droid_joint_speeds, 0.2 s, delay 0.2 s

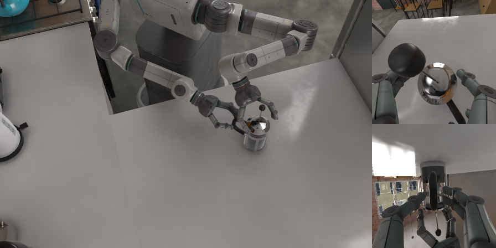R joints 89 -22 -99 73 32 -10 -45, 424 508 85, 0 97 -24, -100 0 0, 32, tips 0 -26 145, 12 24 147, -12 24 147. L joints 115 108 -75 128 -128 102 -33, 428 616 171, 29 70 -65, 82 -53 -20, 91, tips 0 54 145, 12 -54 147, -12 -54 147. Torso joints 141. Camera 1205 804 1490, -42 -28 -87, -51 86 -3

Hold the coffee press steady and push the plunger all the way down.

[-0.01, -0.01, 0.00, -0.01, 0.00, 0.00, 0.00, 0.86, 0.000, 0.010, 0.000, 0.000, -0.014, 0.000, 0.000, -0.014, 0.000, 0.00, -0.01, 0.01, -0.02, 0.00, 0.00, -0.01, 0.51, 0.000, -0.011, -0.010, 0.000, 0.041, -0.062, 0.000, 0.042, -0.056, 0.000]
